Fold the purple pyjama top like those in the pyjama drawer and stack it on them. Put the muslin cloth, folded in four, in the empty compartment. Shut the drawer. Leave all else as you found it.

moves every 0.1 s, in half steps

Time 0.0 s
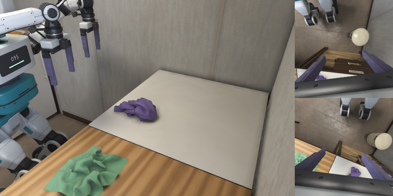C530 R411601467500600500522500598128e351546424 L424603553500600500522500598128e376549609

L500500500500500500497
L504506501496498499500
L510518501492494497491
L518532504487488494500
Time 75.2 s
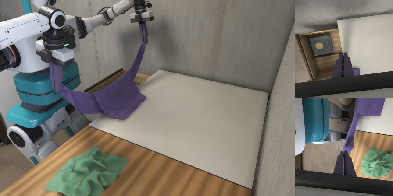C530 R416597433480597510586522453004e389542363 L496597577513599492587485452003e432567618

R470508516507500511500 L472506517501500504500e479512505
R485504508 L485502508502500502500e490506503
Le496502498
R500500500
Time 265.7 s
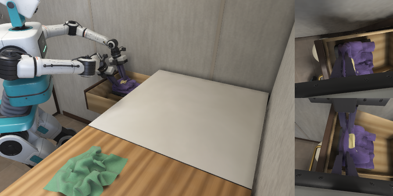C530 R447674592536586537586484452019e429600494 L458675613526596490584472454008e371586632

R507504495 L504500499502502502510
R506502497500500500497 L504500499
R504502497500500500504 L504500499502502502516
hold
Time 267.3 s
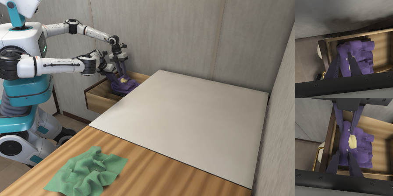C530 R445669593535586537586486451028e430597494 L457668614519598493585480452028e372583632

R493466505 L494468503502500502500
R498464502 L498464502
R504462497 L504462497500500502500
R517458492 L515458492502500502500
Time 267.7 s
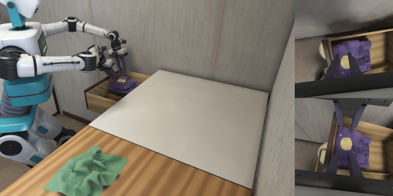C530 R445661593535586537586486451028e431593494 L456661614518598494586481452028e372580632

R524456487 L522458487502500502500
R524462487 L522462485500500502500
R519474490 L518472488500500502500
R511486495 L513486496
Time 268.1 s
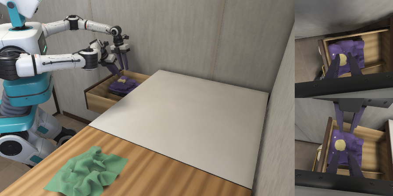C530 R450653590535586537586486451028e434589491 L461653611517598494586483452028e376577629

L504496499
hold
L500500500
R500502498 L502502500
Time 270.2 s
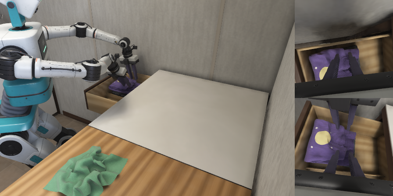C530 R466669581534584543587490451032e438598479 L476670608519598503586484451031e391586617

R502514498 L500514500502502502500
R500522498502500502500 L500520500501502504500
R500524500 L500522500501500504500
R500524502502500502500 L500524502503498504500
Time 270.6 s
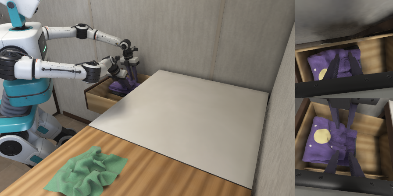C530 R466673581533584543587491451032e437601479 L476674608517598504586487451031e393588615

R498522504502500502500 L502524502
R498520502502500502500 L502518502502500502500
R500514500 L500514502502500502500
R500508500
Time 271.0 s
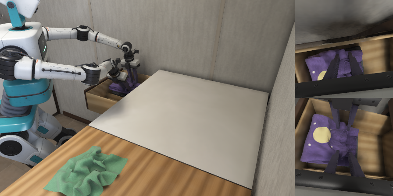C530 R466676582532584544587493451032e437603479 L476678608515599505586490451031e395590612

R498508500
hold
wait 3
R500506500500500502495 L500504500500500500497
L502504500
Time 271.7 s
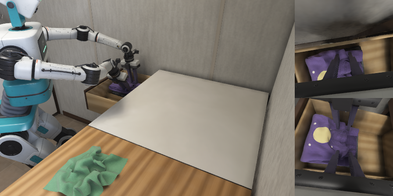C530 R466676582532584545587493451032e437603479 L476678608515599506586490451031e395590612

R500508500498500500500
L502502498500500500497
R500506498
hold
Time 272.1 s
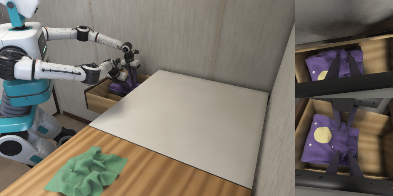C530 R466676582531584545587493451027e437603479 L476678608515599506587490451025e395590611

hold
R502506498498500500496 L502502500498500500497
hold
R504506497498502500497
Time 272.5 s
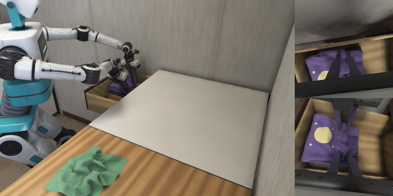C530 R466677582531584545587493452024e437603479 L476678608514599505587490451022e395590611

L502502498
hold
hold
R504506497500500498497 L502502500500500500496
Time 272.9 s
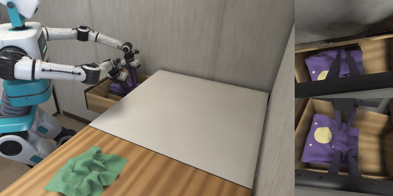C530 R466677582531584545587494451021e437603479 L477678608515599505587490451022e395590611

hold
R504506497498500500500
hold
hold
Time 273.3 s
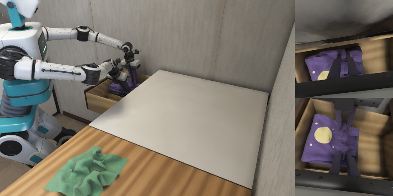C530 R466677582531584545587494452018e437603479 L477678608514599506587490451018e395590611

hold
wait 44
R504506497498502500496 L502502500500500500495
hold
R506506497
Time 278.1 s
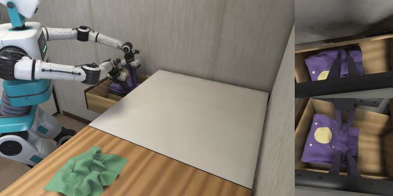C530 R466677582531584545587494451018e437603479 L477678608514599506587490451018e395590611

hold
hold
R504504497498500498497
hold
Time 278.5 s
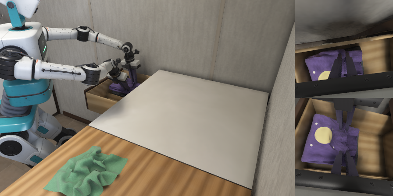C530 R466677582531584545587493452012e437603479 L477678608514599506587490451014e395590611

hold
R504506497498502500497 L502502498500500498496
hold
R504504497 L502502500500500500497
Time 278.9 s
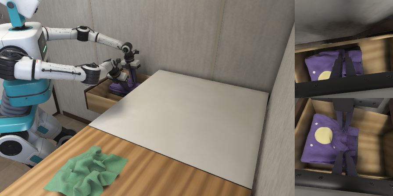C530 R466677582531584545587493451009e436603479 L477678608515599506587489451004e395590611

hold
L500502500500500500505
hold
hold
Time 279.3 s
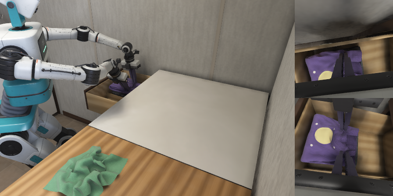C530 R466677581531584545587493451009e437603479 L477678607515599506586489451004e395590611

hold
hold
hold
R504504497500500500497 L500500500500500500497
hold
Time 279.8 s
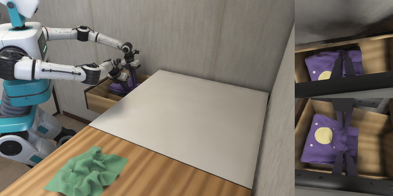C530 R466677581531584545587494451008e437603479 L477678607515599506586489451008e395590611

L502502500
L502502500500500502506
R504504497498500498503
hold
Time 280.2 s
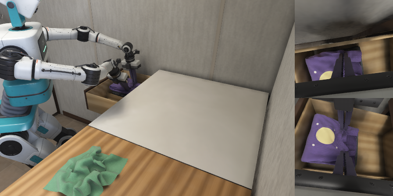C530 R466677581531584545587493452005e437603478 L477678607514599506587490451005e396590610

hold
R502504496498502500495 L500502500500500500495
hold
R502504498
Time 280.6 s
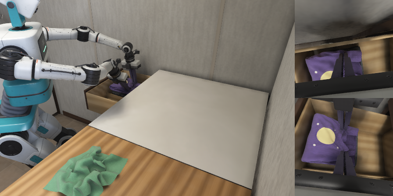C530 R466677581532584545587493451003e437603478 L477678607515599506587490451005e396590610

hold
R504504497
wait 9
L502502498
hold
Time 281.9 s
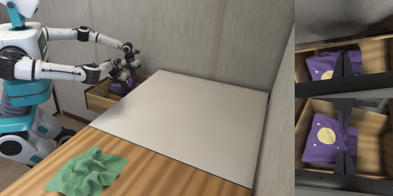C530 R467677581532584545587493451003e437603478 L477678607515599506587490451002e396590610

hold
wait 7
R502500496 L500500498
R502496496 L502496498500502498500
R505492495498500498500 L502490498498502498500
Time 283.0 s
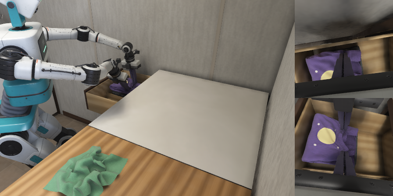C530 R467676581532584544587493451003e437603478 L478677607515599506586489450002e396590610

R504488497 L502486498498500498500
R502486496498500498500 L502482498498498498500
R502484498499500496500 L502484498498498498500
R502488500 L502486500498500498500
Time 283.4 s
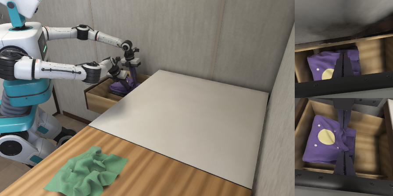C530 R467673580534583544587490451003e438601478 L478674607517598504586487451002e395588612

R500492500498500498500 L502490500498500498500
hold
R500498500
hold
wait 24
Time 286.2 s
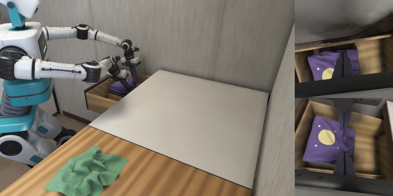C530 R467672580534583543587489451003e438600478 L478673607518598504586486451002e394588613

R502500496 L502500496
R503500492 L505500493
R505498493 L509498491
R507496493 L511496489500500498500
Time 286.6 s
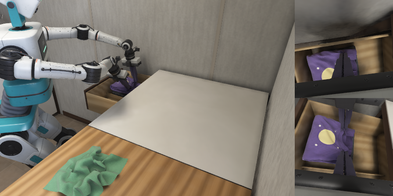C530 R468672579534583543587489451003e438600477 L480673605518598504586486451002e395588611

R507496493 L511496489
R505498491 L511498489498500498500
R505498491 L511498489498500498500
R507500491 L511500489
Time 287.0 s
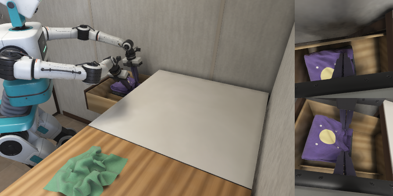C530 R470671577534583543587489451003e439600475 L482672603519598503586485451002e396588610

R507504493 L513504490
R507506491 L513506490
R507508491 L511508491
R505508495 L507510493
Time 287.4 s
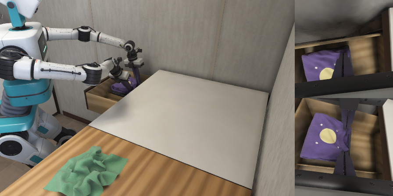C530 R471673575534583543587489451003e440600473 L485674601519598503586485451002e399589606

R502510498 L504510497
R502508498 L502508500
R500506500
hold
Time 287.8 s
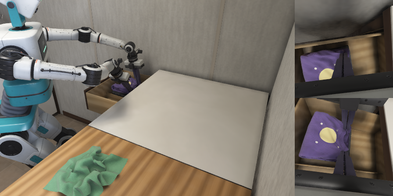C530 R471674575534583543587489451003e439601473 L485675600519598503586485451002e399590605

R500500500 L500500500
hold
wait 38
R502502498500500500510 L502502498500500500510
R502502496500500500508 L502502498500500500509
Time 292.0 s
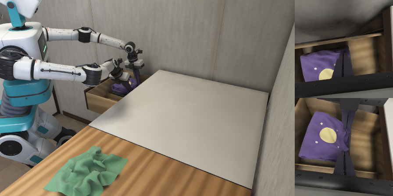C530 R472674575534583543587489451003e439601473 L485675600519598503586485451002e400590604

R504502497 L502502496
R504500499500500500515 L504498499500500500508
R504498499 L506498497
R504498499500500500511 L506498497500500500510
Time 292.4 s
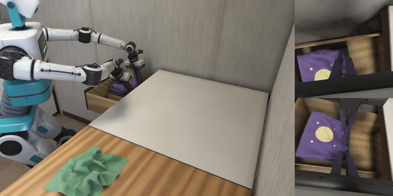C530 R473674574534583543587489451022e440601473 L486675600519598503586485451011e400591603

R504498499 L504498497
R504498499 L504498499500500498500
R504496499 L504498499498500498500
R504496499 L502498498498500498500
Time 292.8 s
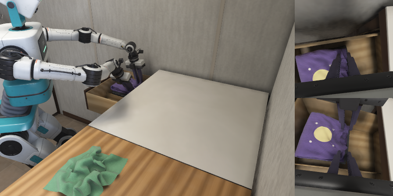C530 R473674574534583543587489451022e440601472 L487674599520598502586484451022e401591602

R509494495 L506494497499500496500
R513490492 L513490494499500496500
R513486492 L515484492497500496500
R511482493 L513480492497500496500
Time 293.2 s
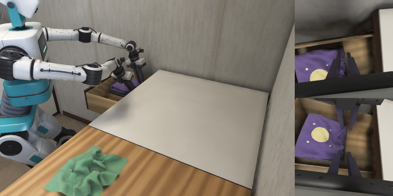C530 R476671572534583543587489451022e440600471 L490672598523597501585480452022e401590602

R505472495 L506470497
R497464492 L499460496498500498500
R494456487 L495452495
R492450485 L492448497
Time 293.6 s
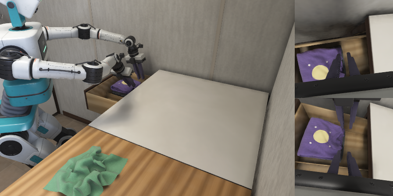C530 R475663570535583543587489451022e442596468 L489663597525597500585478452022e399586606

R486446482e513464477 L488446496498500498500e485462522
R483446476500500502503 L484444496498500498503
R478442469 L478442495
R474440466 L475442491
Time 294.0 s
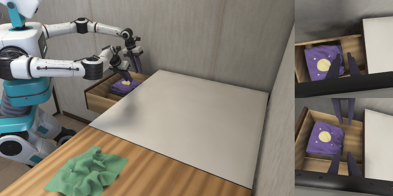C530 R471650564534583543587490451022e445588461 L486650596526596499585477452025e396578612

R476450471 L477450493498500500500
R481464477498500500500 L482462496
R490482487 L490482499500500500500
hold
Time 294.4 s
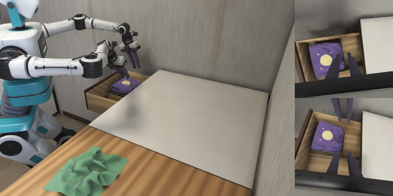C530 R468643560534584543587489451025e446584456 L482644595527596499584476452025e392573615

hold
hold
hold
R500500500
L500500500
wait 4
L500498500
hold
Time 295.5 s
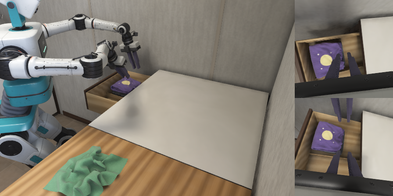C530 R468644560534584543587489451025e446584456 L482644595527596499585476452025e392573615

hold
hold
B500500497
B501500490
B501500479
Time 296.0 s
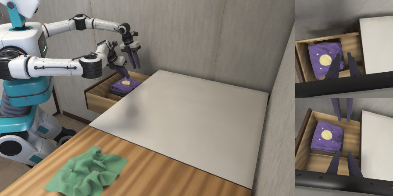C530 R468643559535584542586489450025e445584455 L484643593527596499584476451025e394573615

B501500467
R500500498 L501500496 B502500456
R501500496 B502500447
B503500439
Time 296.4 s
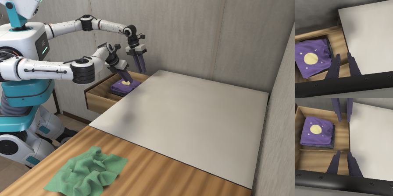C530 R475644542540584537579489440025e439584442 L495644574526596495577476441025e408573607

L500500498 B503500432
B503500427
B503499424
B503499422
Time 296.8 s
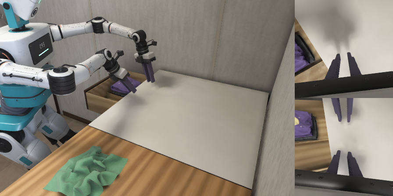C530 R482644512547584528564489424025e425584422 L508644539524596490563476426025e430573590

R500500498 B503500422
B503500424
B504500427
B503500432
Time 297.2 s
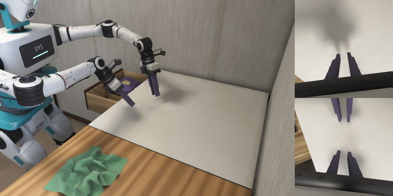C530 R481644479552584517545490411025e405584404 L513644499521596485544477413025e449573566

B503500439
R500500502 B502500447
R502500502 B502500456
L502500502 B501500466
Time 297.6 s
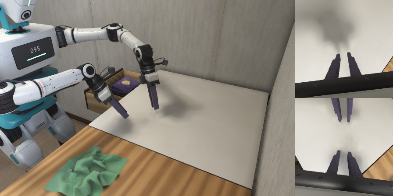C530 R476644456554584508530490405025e389584395 L511644471519596481529477407025e459573548

B501500477
R500500502 B501500488
R502500502 L501500504 B505500497
R502500502 B518500501
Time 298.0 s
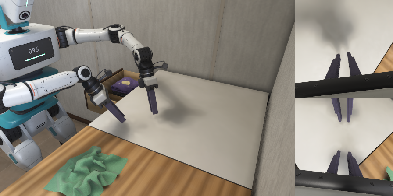C530 R475643450555584505525489404025e385584393 L510643463518596480524476406025e462573542

B534500501
B546500500
B549500500
B545500500
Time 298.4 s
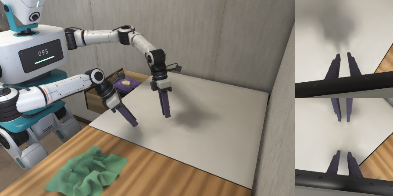C530 R491644441554584505525489404025e401584385 L526644455518596480525476406025e477573534

L498498500 B535500500
B519500500
hold
hold
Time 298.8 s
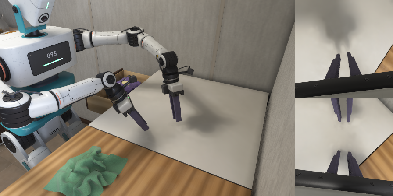C530 R500644437554584505525490404025e410584380 L535644450518596481525477406025e486573529

hold
hold
hold
hold
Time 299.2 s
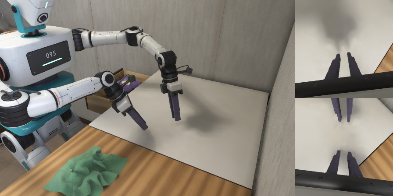C530 R499644437554584505525489404025e409584380 L534644451518596480525476406025e486573530

R486492486503506504500 L491494495
R470482468507512509503 L477486487502498502503
R450472449512518514500 L463478477502496502500
R437468438516524520500 L453474472501496504500
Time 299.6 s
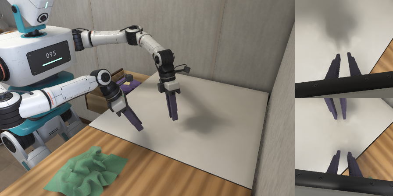C530 R493640431550587505518496402025e405582375 L530641448517597481526477406025e485571528

R432468431517526522500 L445474471501496504500
R428470432517526522500 L444476469501496504500
R428474432517526522500 L442478468503496504500
R428478434515526522503 L438482468503496504503
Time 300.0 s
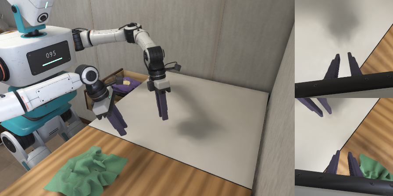C530 R478634416537593509498510401028e393579365 L517636441515597483530479407028e484568524

R428484436515526522500 L435486470501496504500
R426488436517526522500 L433490469501498504500
R426494436515528522500e437492472 L433494469501500504500
R426498436514528520503 L432498467503508504503
